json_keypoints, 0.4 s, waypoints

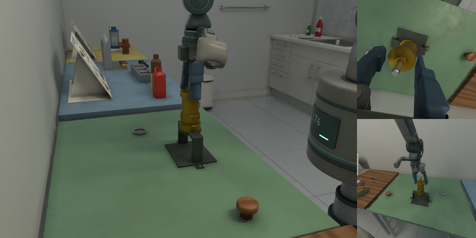R 538 -14 198, 1 0 -100, -20 98 0, 67. Base. Camera 639 797 443, -7 -93 -36, -100 7 0
{"arm": {"points": [536.9, -13.5, 317.8, 546.6, -56.5, 198.0, 529.3, 28.7, 197.6]}, "base": [0.0, 0.0, 0.000]}

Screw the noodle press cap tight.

{"arm": {"points": [515.5, -33.6, 317.8, 555.0, -50.5, 197.6, 475.1, -16.2, 198.0]}}
